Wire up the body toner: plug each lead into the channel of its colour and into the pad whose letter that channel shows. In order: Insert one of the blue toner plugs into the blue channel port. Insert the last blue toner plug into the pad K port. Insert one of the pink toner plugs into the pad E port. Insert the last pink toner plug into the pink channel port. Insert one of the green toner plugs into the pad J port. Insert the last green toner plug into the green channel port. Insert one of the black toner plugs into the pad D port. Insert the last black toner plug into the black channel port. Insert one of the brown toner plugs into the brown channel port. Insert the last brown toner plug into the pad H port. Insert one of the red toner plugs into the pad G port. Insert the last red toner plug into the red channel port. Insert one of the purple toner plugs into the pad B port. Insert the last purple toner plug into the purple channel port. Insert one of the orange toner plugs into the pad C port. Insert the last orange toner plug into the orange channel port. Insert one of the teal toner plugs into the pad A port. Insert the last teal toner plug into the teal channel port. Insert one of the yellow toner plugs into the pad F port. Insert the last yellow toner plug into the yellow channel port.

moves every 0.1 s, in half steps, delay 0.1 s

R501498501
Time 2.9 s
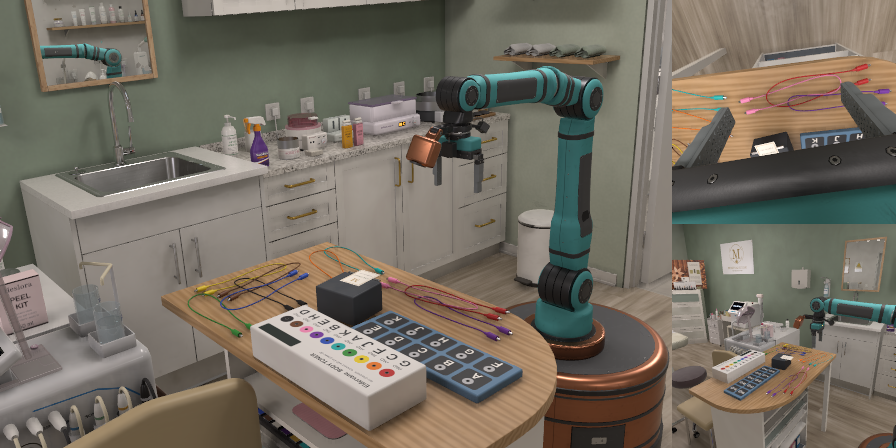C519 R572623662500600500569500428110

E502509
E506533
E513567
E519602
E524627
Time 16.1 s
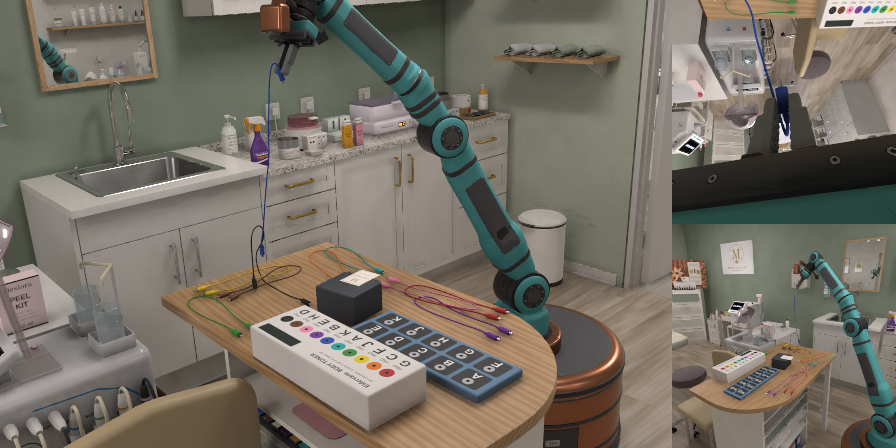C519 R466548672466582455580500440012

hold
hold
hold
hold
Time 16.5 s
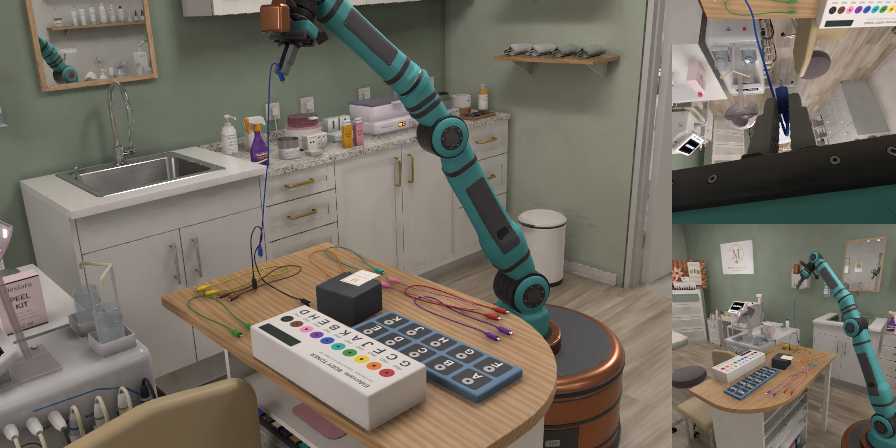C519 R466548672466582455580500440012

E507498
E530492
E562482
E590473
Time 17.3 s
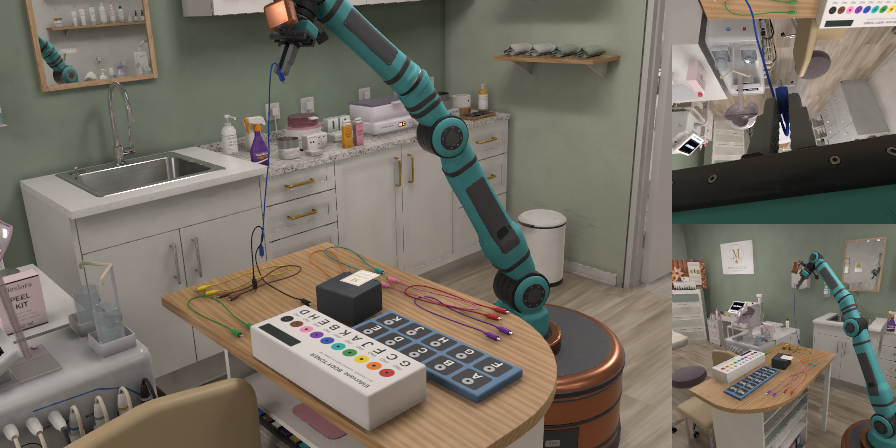C519 R466548672466582455580500440012

hold
hold
hold
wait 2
R529494498
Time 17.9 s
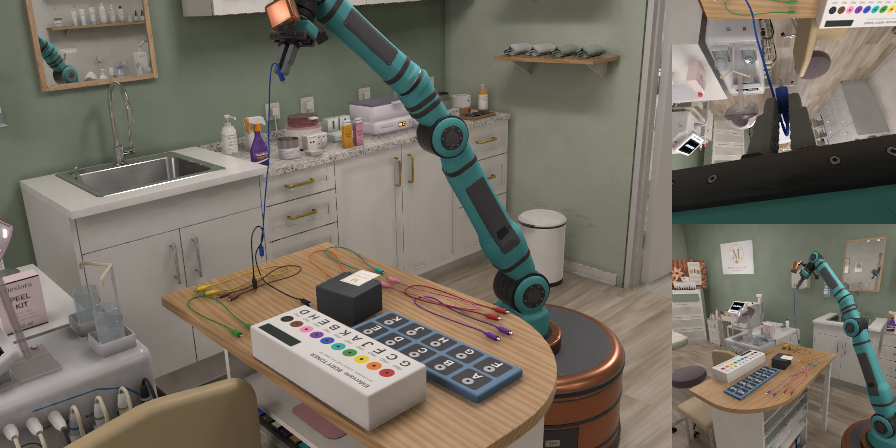C519 R466548672466582455580500440012

R554492497
R581488490
R596486482
R593488469
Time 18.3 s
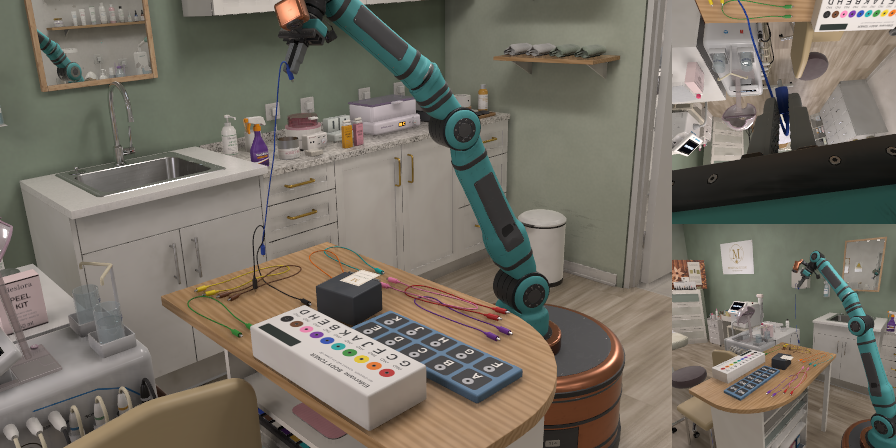C519 R475546671466582454580500440012

R588490460
R580490456
R569490460
R545492473
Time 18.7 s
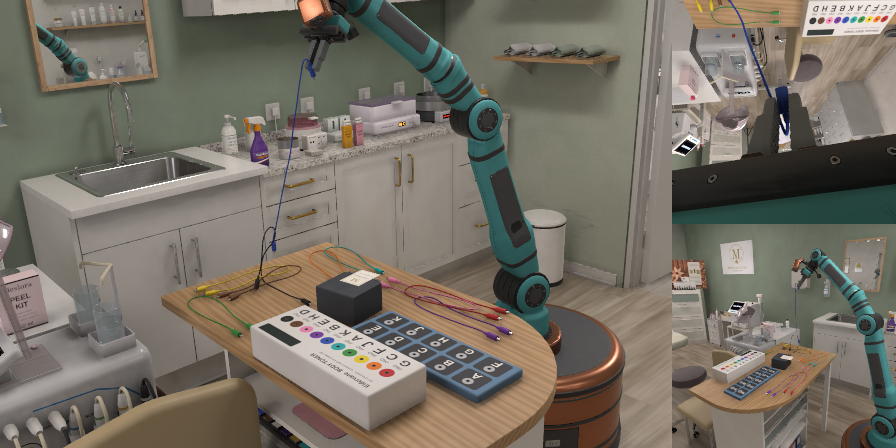C519 R488545664466582455580500440012

R527494486
hold
hold
hold
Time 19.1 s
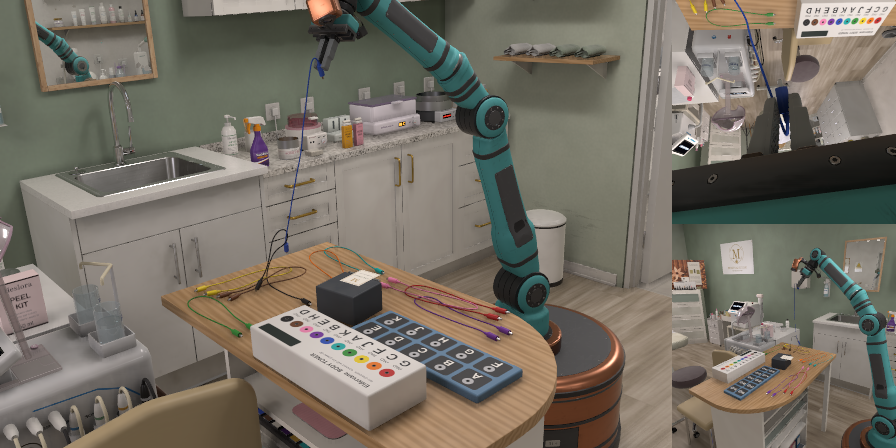C519 R490545663466582455580500440012

hold
hold
hold
hold
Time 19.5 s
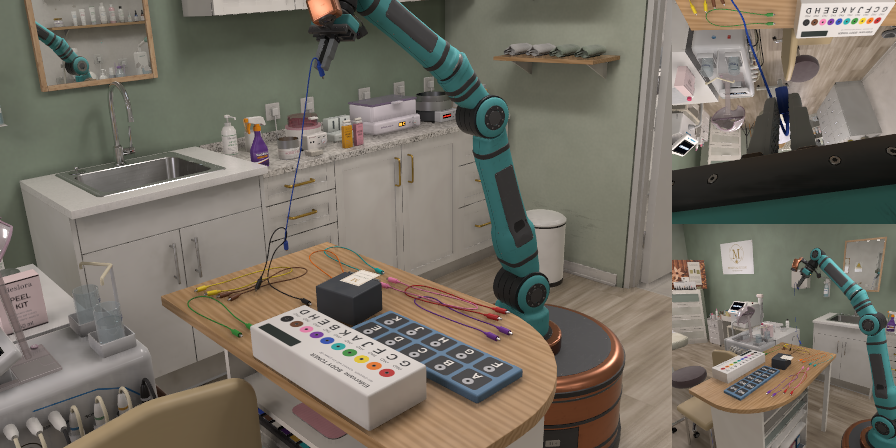C519 R490545663466582455580500440012

hold
hold
hold
hold
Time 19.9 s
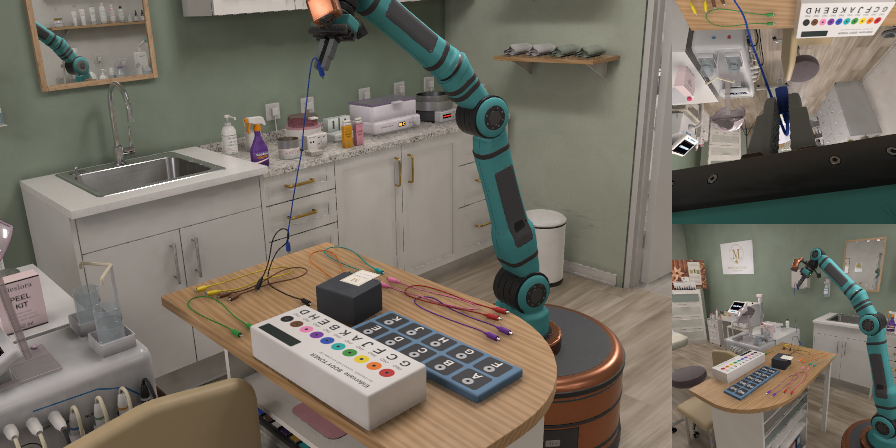C519 R490545663466582455580500440012

hold
hold
hold
hold
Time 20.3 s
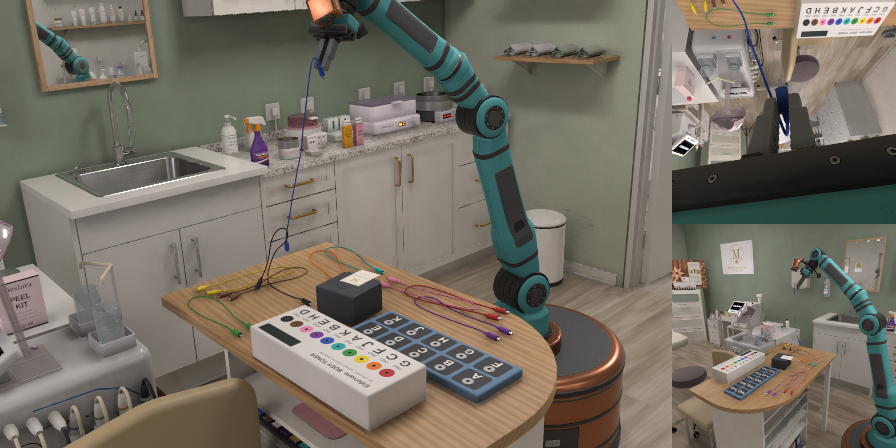C519 R490545663466582455580500440012

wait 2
E493503
E471509
E439519
E410527
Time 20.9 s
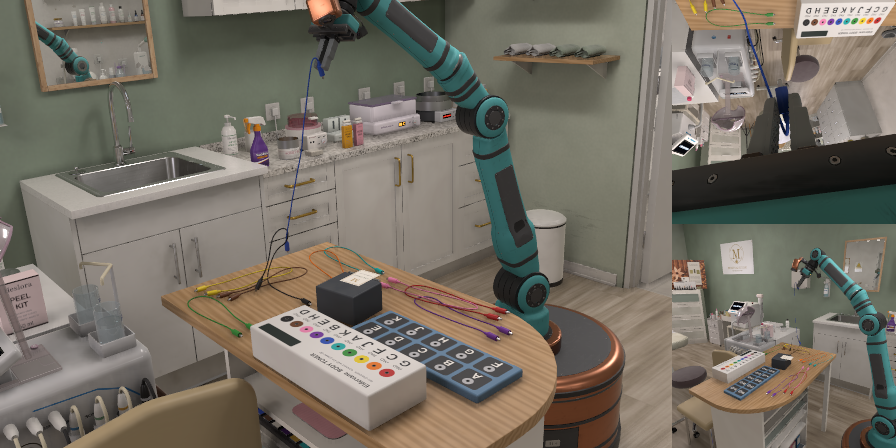C519 R490545663466582455580500440012

E398530
E410527
E440518
hold
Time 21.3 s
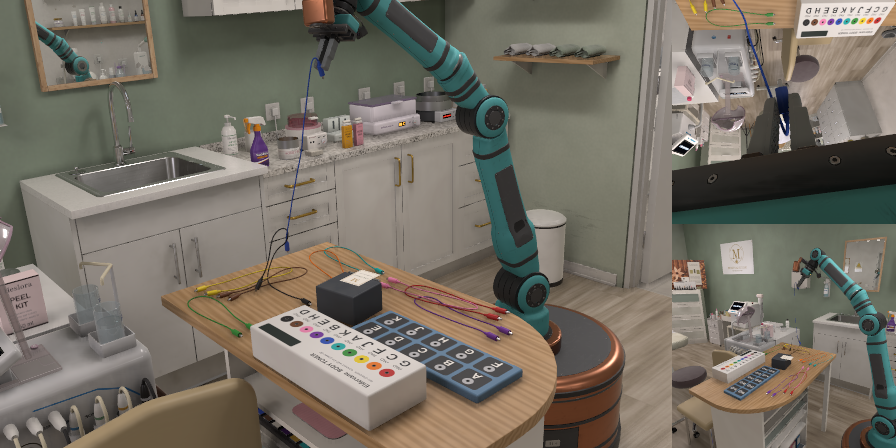C519 R490545663466582455580500440012

hold
hold
hold
hold
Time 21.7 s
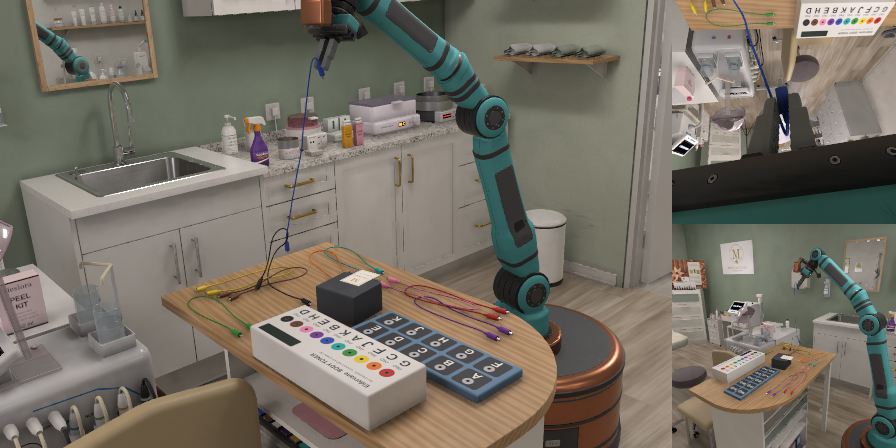C519 R490545663466582455580500440012

hold
R506468488490500507500
R510436477481500514500
R513402465470500523500
R517386460465500527500
R515392461467500525500
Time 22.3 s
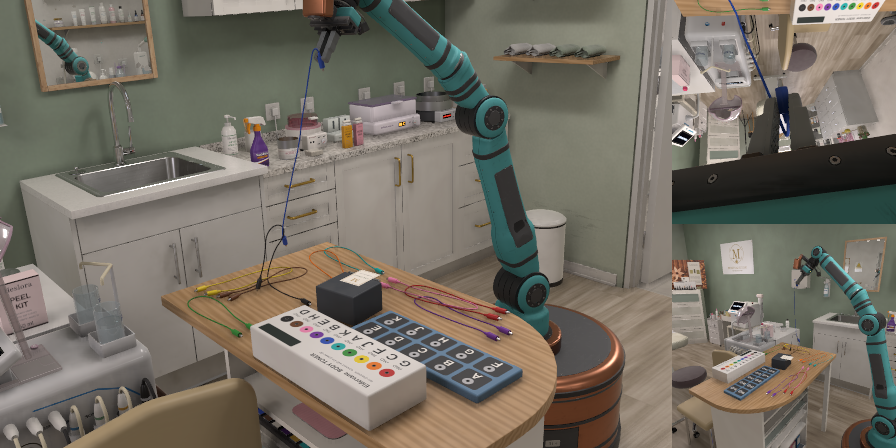C519 R491538660462577449580500440012

R513410468473500521500
R509440478482500513500
hold
hold
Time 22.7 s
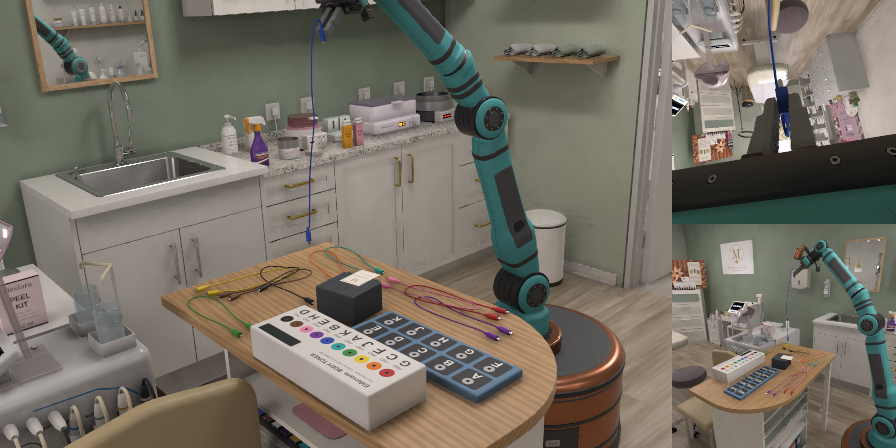C519 R493523654453563438580500440012

hold
hold
hold
hold
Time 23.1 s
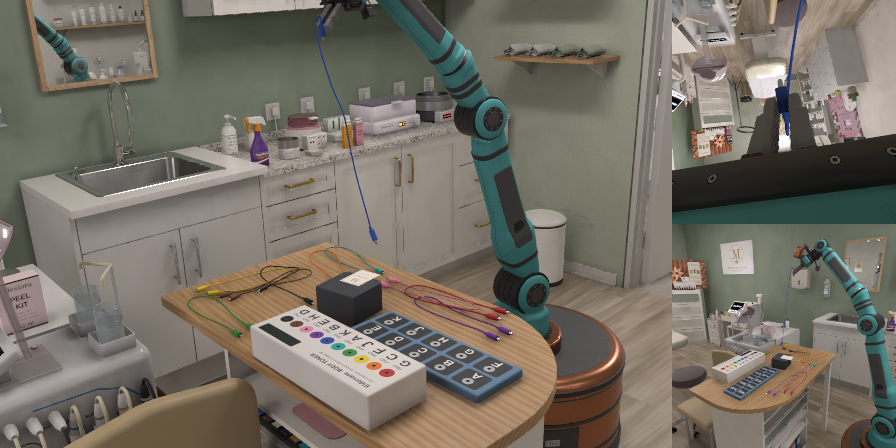C519 R493522654453562437580500440012

hold
R504500499
hold
hold
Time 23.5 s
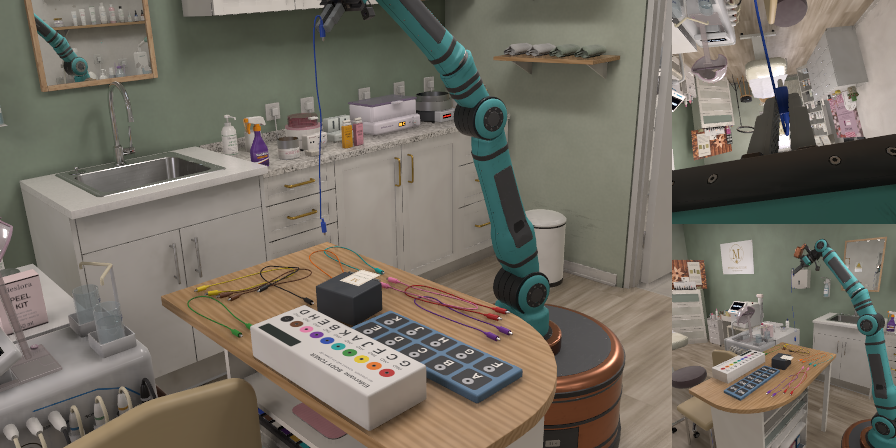C519 R493522654453562437580500440012

R504498502
hold
hold
hold
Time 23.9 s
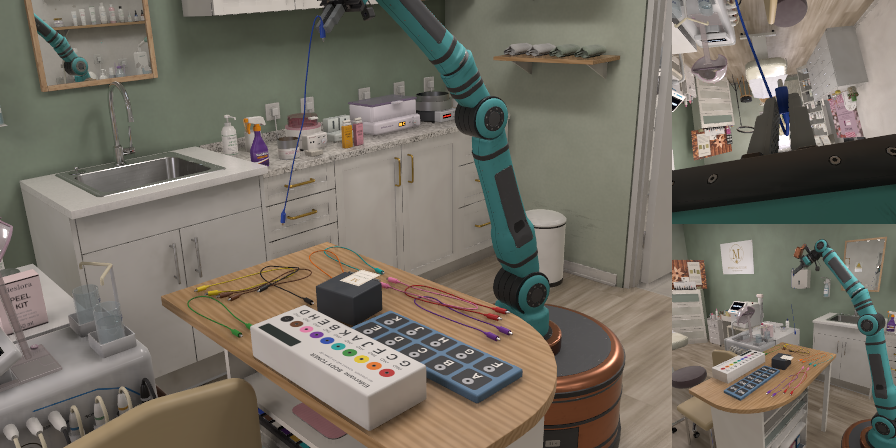C519 R493523654453562437580500440012

hold
hold
hold
hold
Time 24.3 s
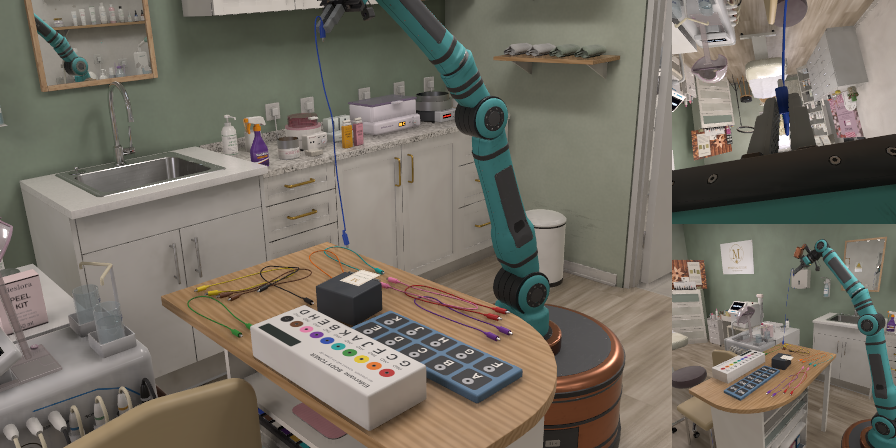C519 R493523654453562437580500440012

hold
hold
hold
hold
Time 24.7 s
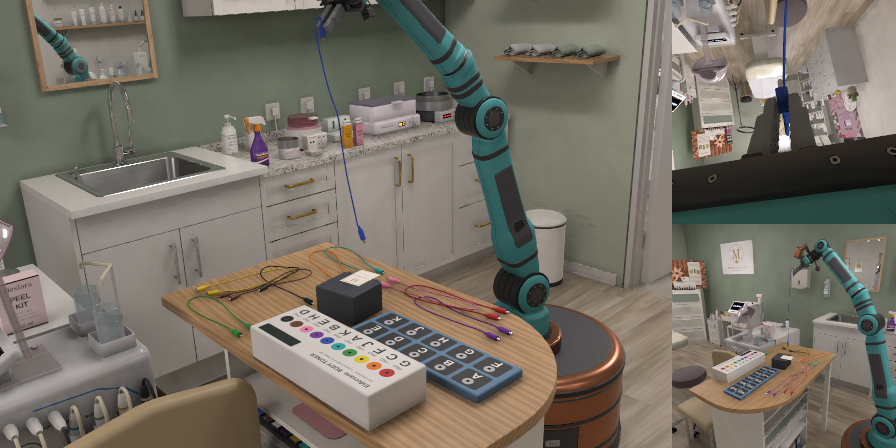C519 R493523654453562437580500440012

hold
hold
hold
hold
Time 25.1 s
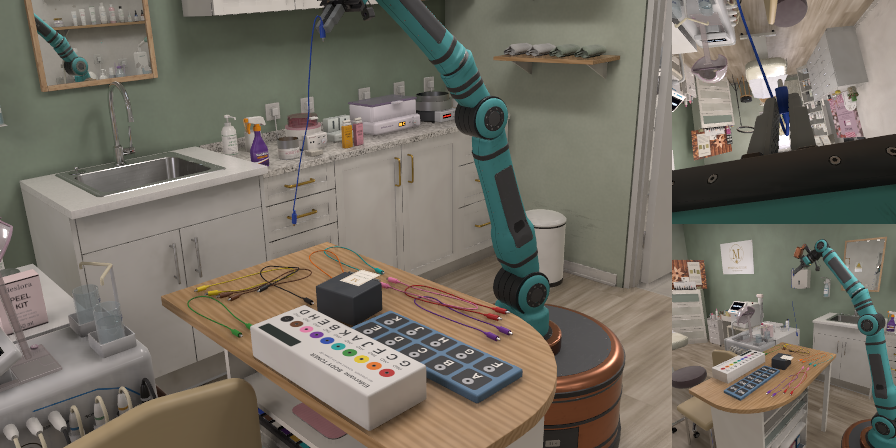C519 R493523654453562437580500440012

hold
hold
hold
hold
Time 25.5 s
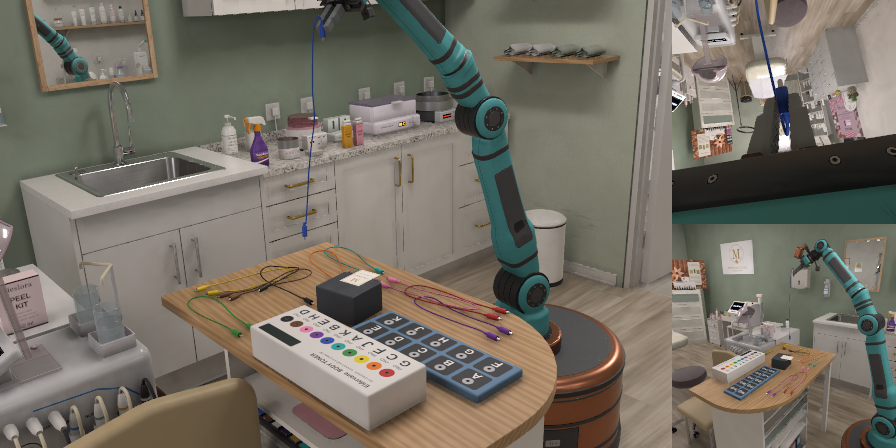C519 R493523654453562437580500440012

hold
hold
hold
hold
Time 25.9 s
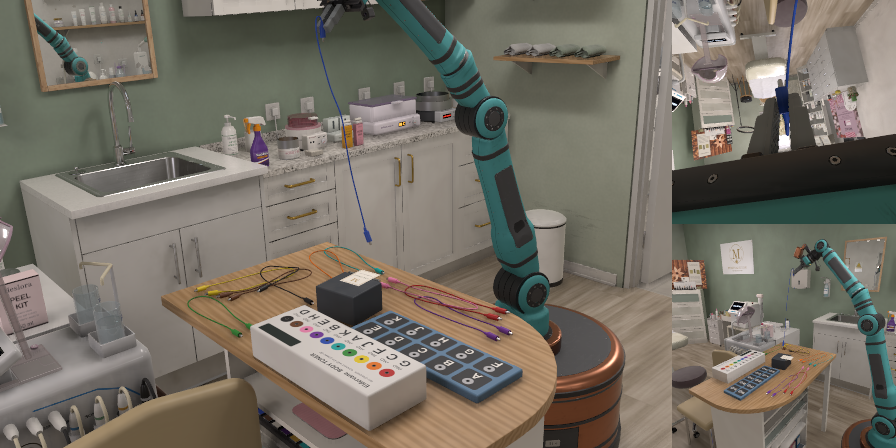C519 R493523654453562437580500440012

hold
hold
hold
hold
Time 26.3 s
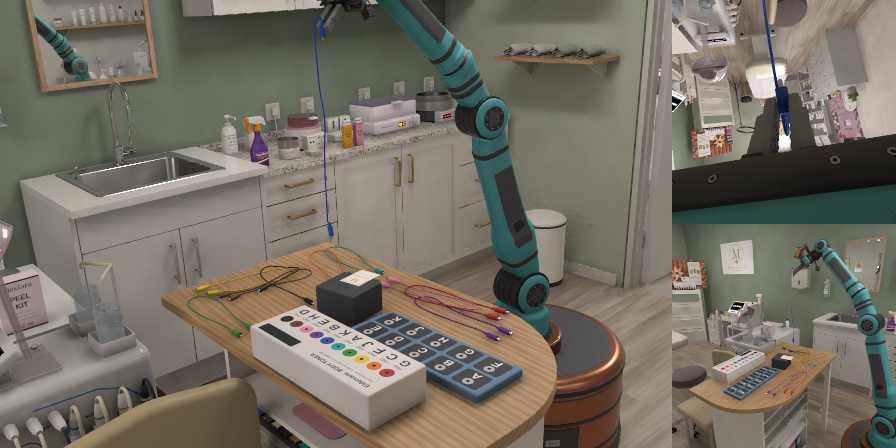C519 R493523654453562437580500440012

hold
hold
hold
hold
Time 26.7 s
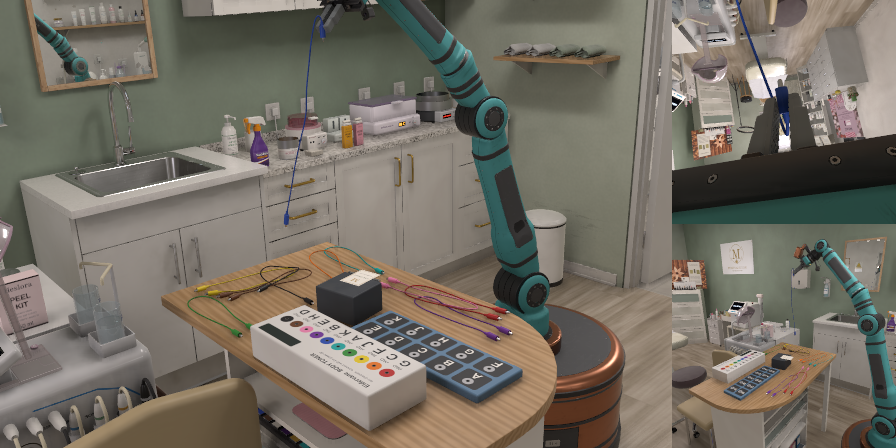C519 R493523654453562437580500440012

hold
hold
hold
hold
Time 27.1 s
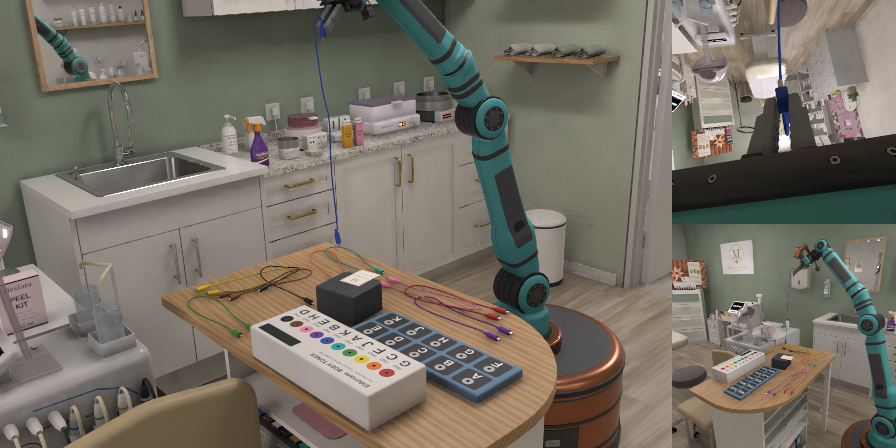C519 R493523654453562437580500440012

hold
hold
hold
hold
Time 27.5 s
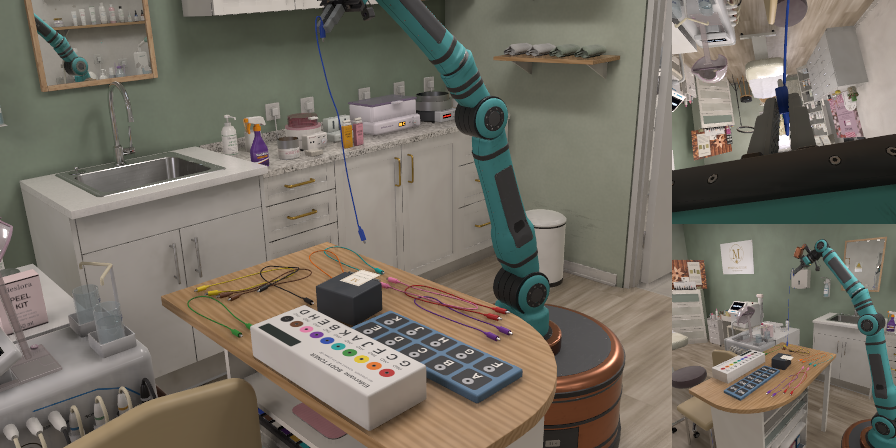C519 R493523654453562437580500440012

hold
R478514494
R453534488
R417560480
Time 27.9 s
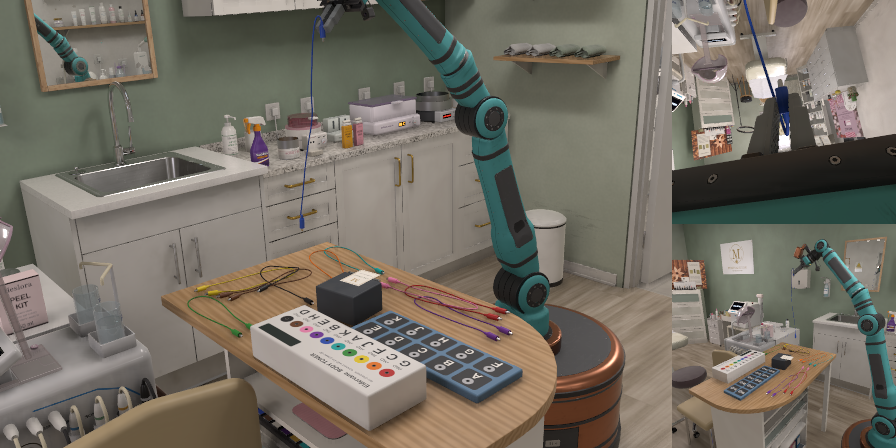C519 R493523654453562437580500440012

R396576476
R387584473
R384590470
R393598461
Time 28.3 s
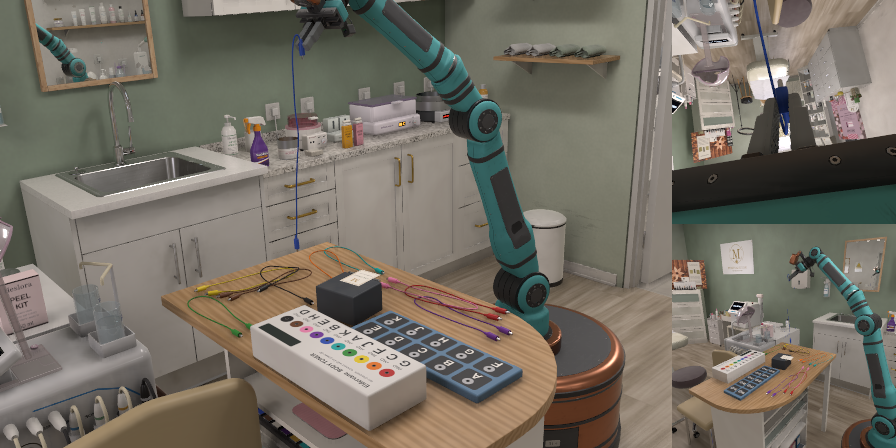C519 R476535650453562437580500440012

R405604451500502503500
R429614436500504503500
R453618425500506503500
R483618415498508501500
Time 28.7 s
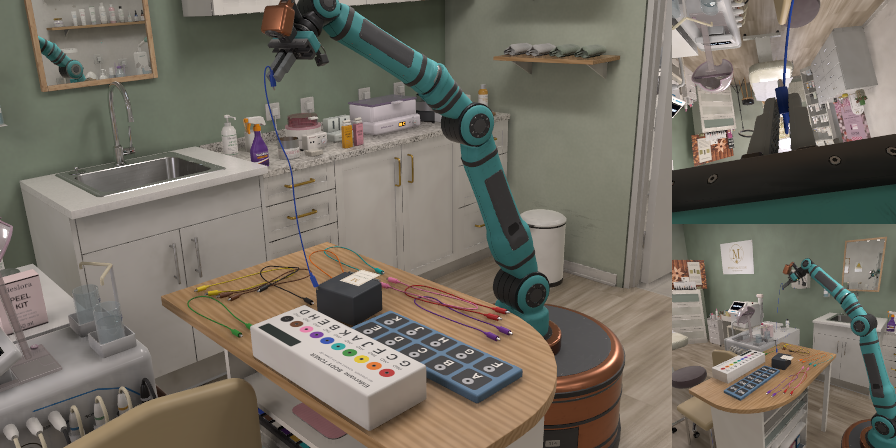C519 R462550644452562437579500439012

R508616410498508501500
R529614405498508501500
R544612402498510501500
R551608402498510501500
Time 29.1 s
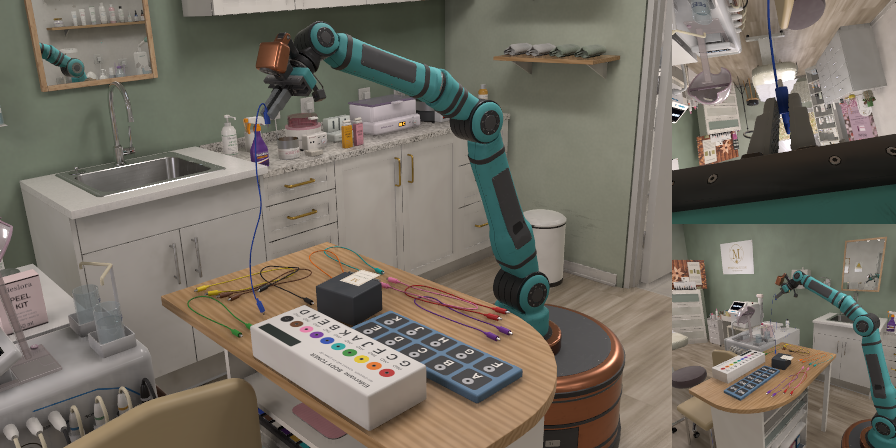C519 R460568630449561439577500436012

R556608402498510501500
R557606402499508501500
R557608402500508500500
R557606403500508500500
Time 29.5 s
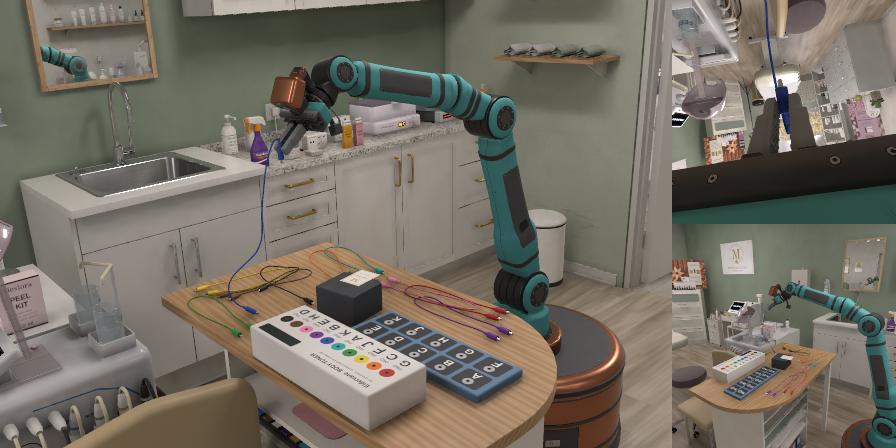C519 R467586615445560441573500432012

R556606402500508500500
R556606403499508501500
R555606402499510501500
R556606403499510501500
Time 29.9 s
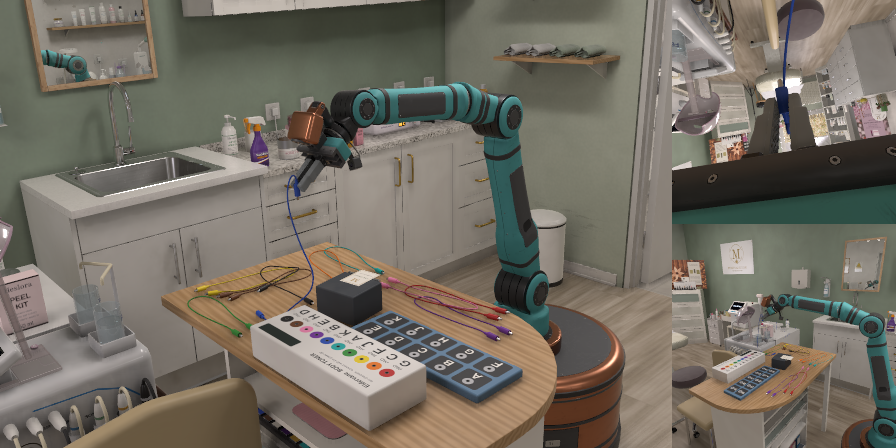C519 R476603599443560444570500429012

R556608404499510501500
R554610406499508501500
R553612408499508501500
R548618415499508502500
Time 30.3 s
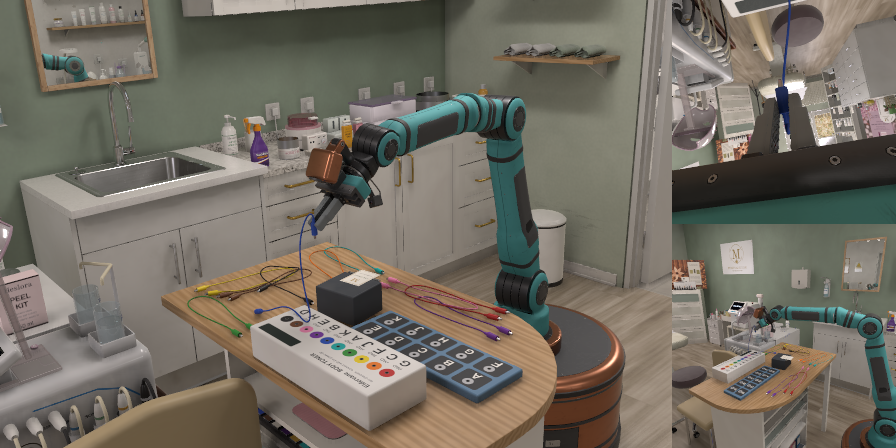C519 R485622582439559447566500425012

R544624421
R537626437500506500500
R528622456
R520608472
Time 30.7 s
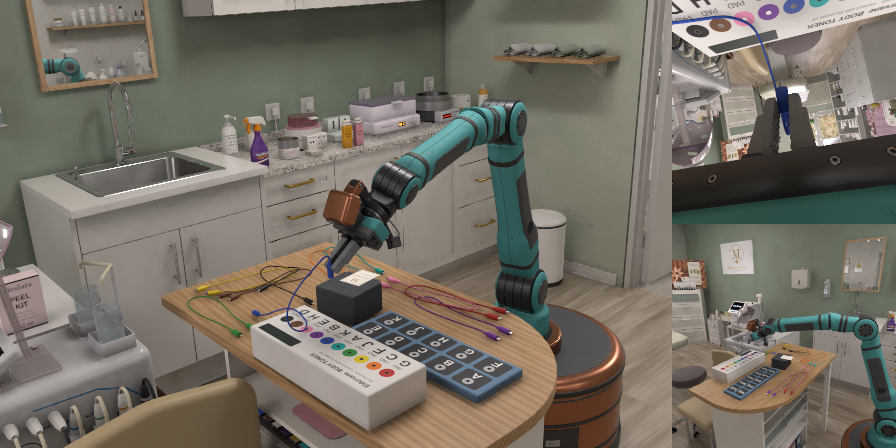C519 R491639571437558449563500422012

R510586487
R505552497
R502526501
hold
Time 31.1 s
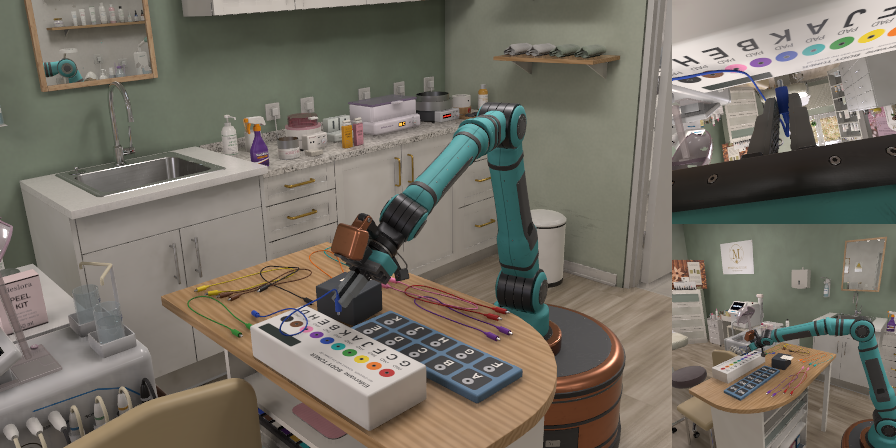C519 R493654567436558450562500422012

hold
hold
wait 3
R498496503
hold
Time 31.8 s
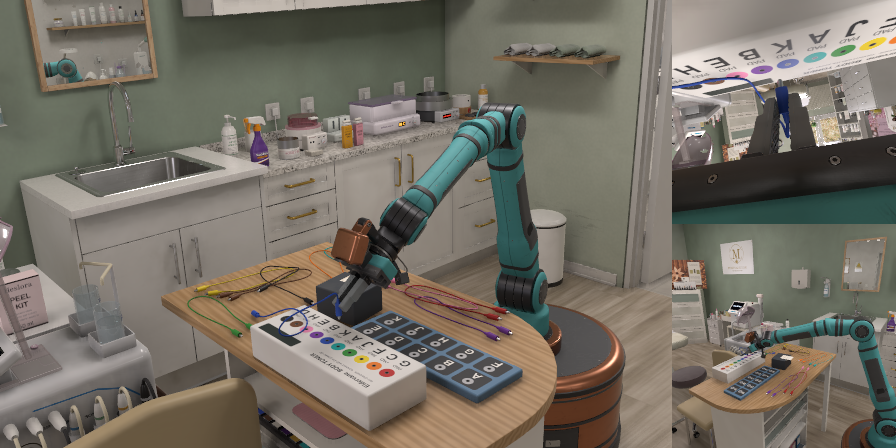C519 R493656567436558450562500422012

hold
hold
R500496503
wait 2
R490496487
R480498471
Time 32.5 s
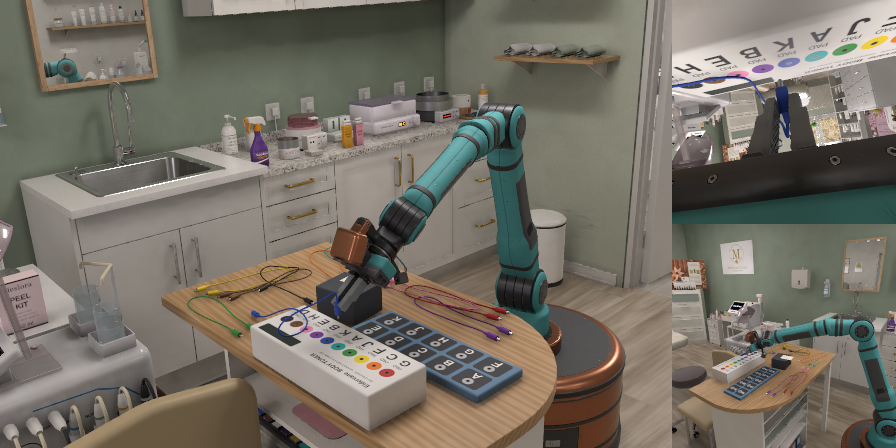C519 R493655567436558450562500422012

R466506455
R463516450
R471526462499500502500
R483534479
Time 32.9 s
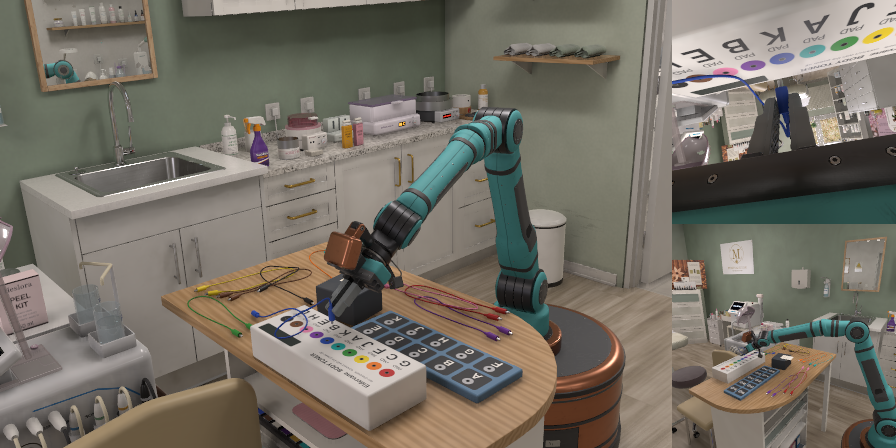C519 R488657561437559450562500422012

R495534493
R500530500
R500524500
R499524502
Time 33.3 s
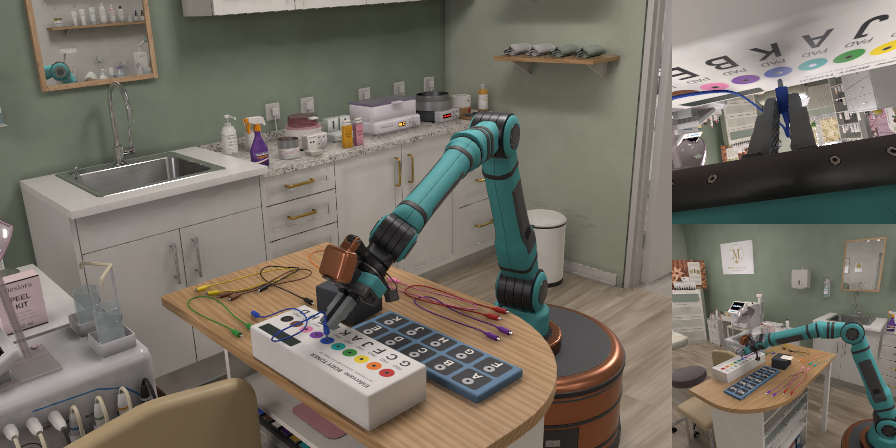C519 R486662559436558449562500422012

R499520502
R499522502
hold
hold
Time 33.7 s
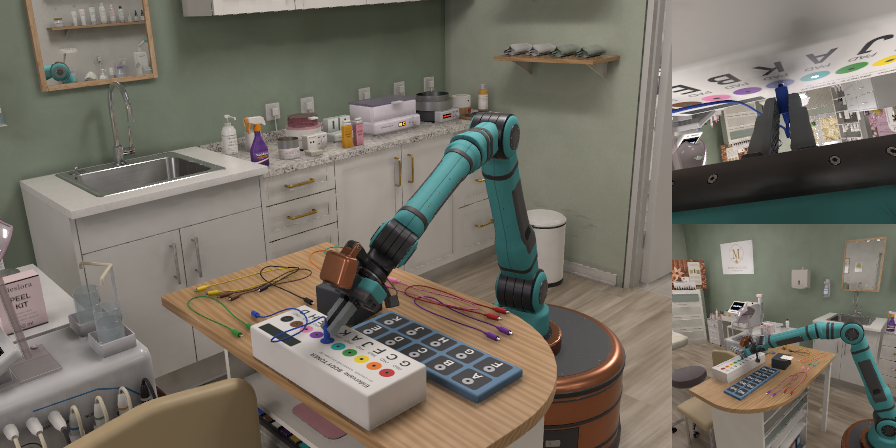C519 R486664559436557449562500422012

R500510500
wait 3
R499504502
R499500502501500498510
R499500502501500498507
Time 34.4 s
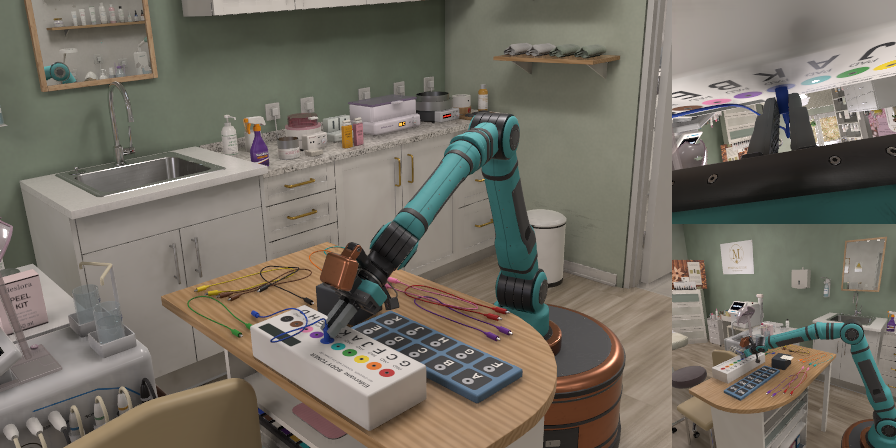C519 R486665559436557449562500422012

hold
hold
R505490504
R517476514501500498500
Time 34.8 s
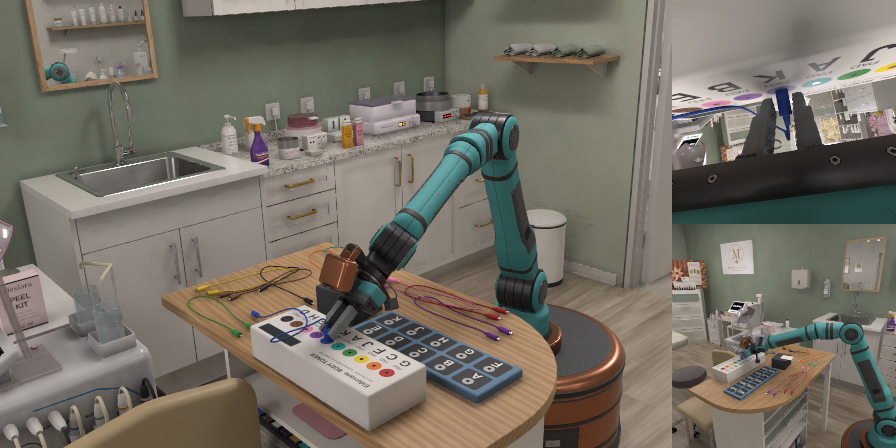C519 R486666559436558449562500422019

R529458525502498497500
R529444534507490491500
R523438536514480486500
R512444536519472480509
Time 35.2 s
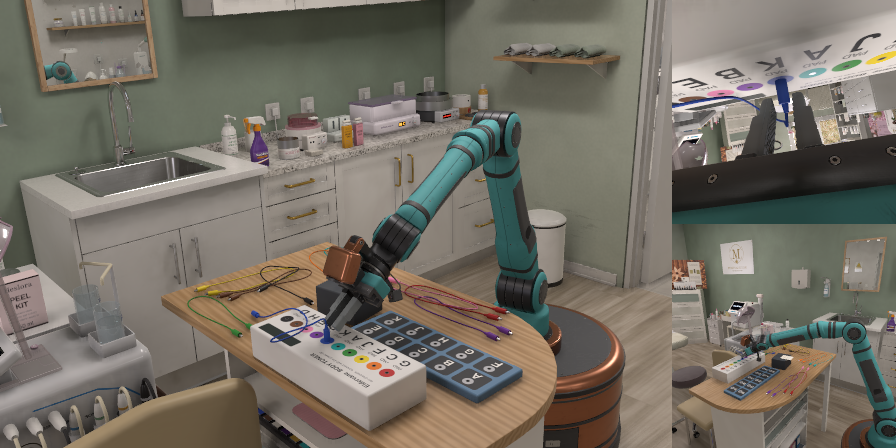C519 R489661561437559449563501422019

R494460547526462475500
R479480565531454472500
R463500582537448469500
R456514592537446470500
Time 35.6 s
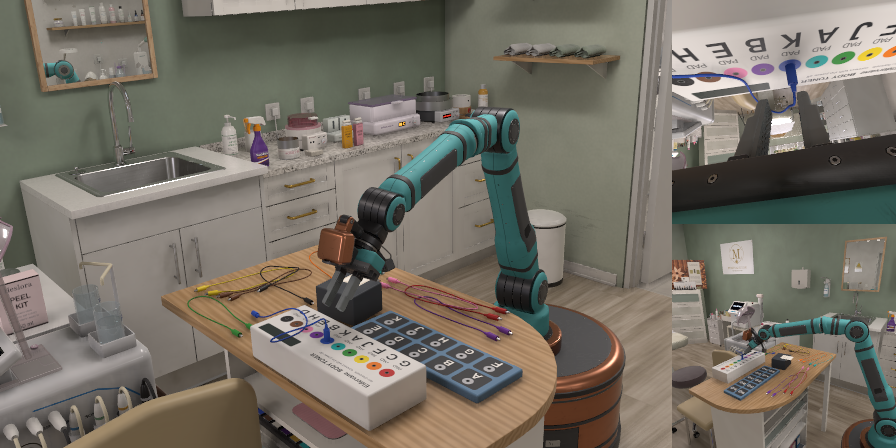C519 R489655568454572449575502434028

R456516591538450474500
R461516580533460481500
R471512559525472486500
R484506536514484493500
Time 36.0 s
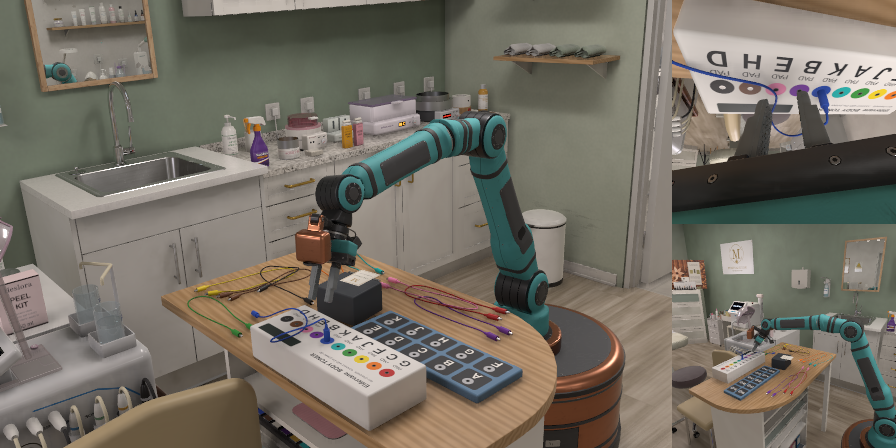C519 R482658583480588457591500459028

hold
hold
hold
R501498502
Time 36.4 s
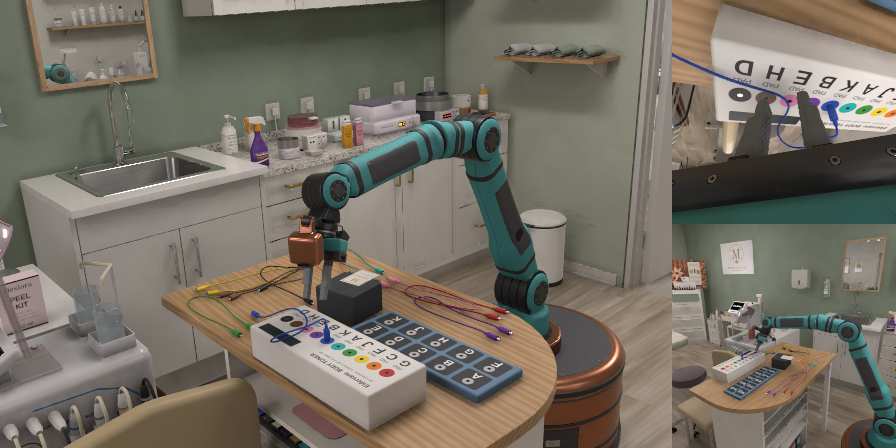C519 R480658586484590460593500463028

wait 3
R503498501
hold
hold
R483504522509494496500
R464512544520488492500
R437522574534480489500
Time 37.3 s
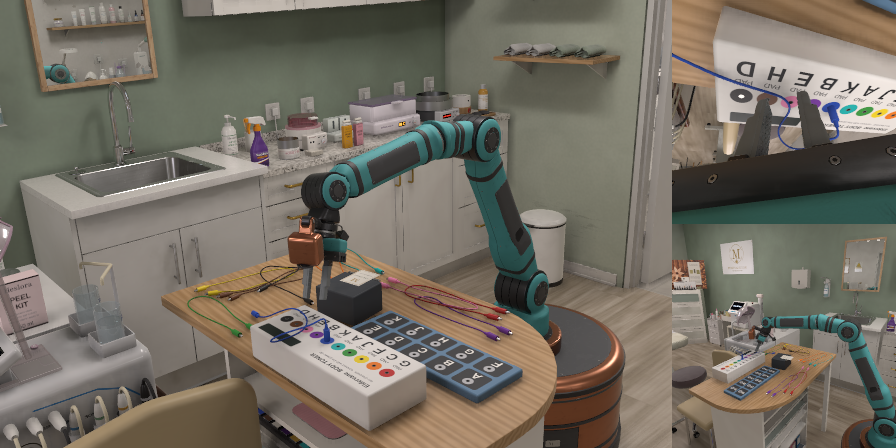C519 R479659588486592463594500465028

R420530596544474486500
R410530607551472487500
R405530614555470488500
R404530615557470490500
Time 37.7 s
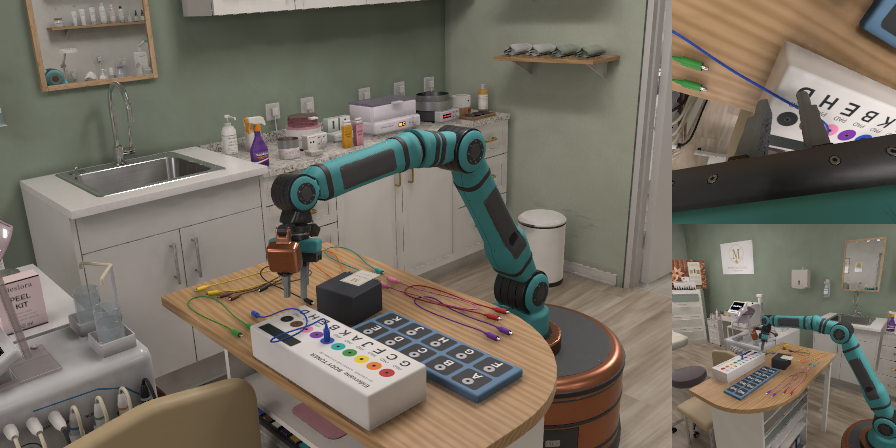C519 R465664603496599485598500479028

R402528617558470492500
R407526611556472493500
R412522604550474496500
R427518585542478498500
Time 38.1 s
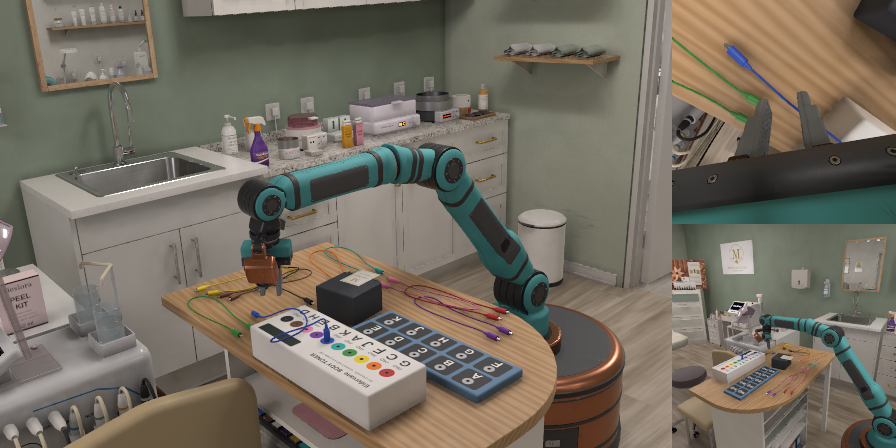C519 R452668618501599510600500493028

R443512565534482500500
R465506543
hold
hold
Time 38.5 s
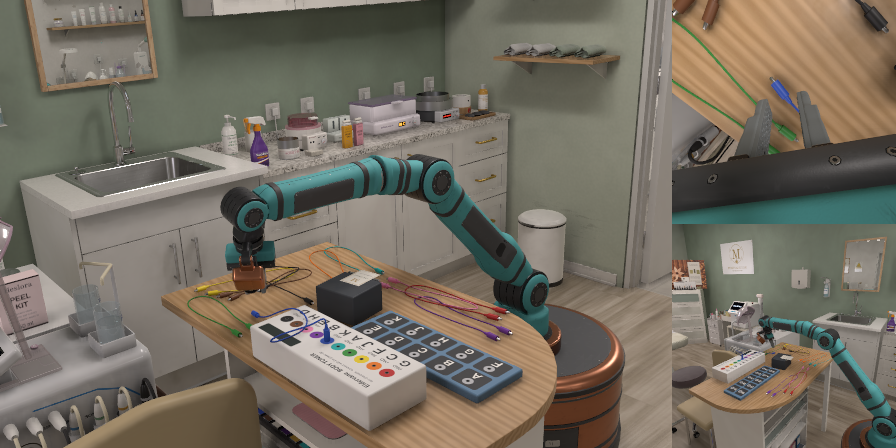C519 R443671628500596527600500502028

hold
R502498500502500500500
hold
hold
